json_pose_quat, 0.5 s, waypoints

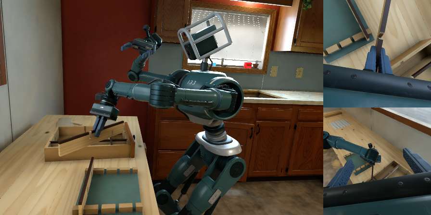R 366 -99 1260, 70 63 -33, 71 -66 24, 110. L 553 103 924, 39 35 -85, 66 -75 0, 7. Base. Camera 612 1033 1250, -33 -92 -22, -94 33 6
{"right": {"position": [0.366, -0.099, 1.260], "rotation": [0.135, -0.717, -0.389, -0.562], "gripper": 0.110}, "left": {"position": [0.553, 0.103, 0.924], "rotation": [0.099, -0.900, -0.340, -0.255], "gripper": 0.007}, "base": [0.000, 0.000, 0.000]}

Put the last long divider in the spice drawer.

{"right": {"position": [0.366, -0.099, 1.259]}, "left": {"position": [0.561, -0.075, 0.924], "rotation": [0.015, -0.961, -0.047, -0.271], "gripper": 0.000}}
